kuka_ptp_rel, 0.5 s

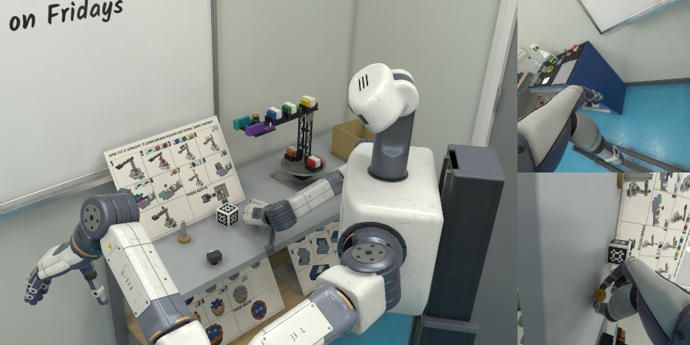R joints -3 63 -35 124 -13 -94 40, 386 -462 17, -11 -78 -62, 99 -14 0, 10, tips 15 28 124, 15 64 126, 6 43 74, -10 41 66, -21 39 59. L joints 80 55 -52 100 65 -91 36, 599 309 332, 0 0 -100, -100 0 0, 96, tips 15 12 123, 21 -106 124, 4 -106 125, -13 -107 122, -28 -104 102. Torso joints 630. Base. Camera 121 1047 1039, 16 -86 -48, -98 -19 1

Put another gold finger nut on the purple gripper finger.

R: PTP_REL {A1 -4.14, A2 6.51, A3 6.84, A4 3.35, A5 10.86, A6 6.37, A7 5.91}
R: GRIP(0.0)
R: SET_thumb({thumb_x 1.1, thumb_y 7.7, thumb_z -2.7})
R: SET_index({index_x 1.3, index_y -7.4, index_z -2.7})
R: SET_middle({middle_x 0.1, middle_y -0.1, middle_z -3.7})
R: SET_ring({ring_x 0.1, ring_y 0.0, ring_z -2.2})
R: SET_little({little_x 0.7, little_y 0.4, little_z -2.7})
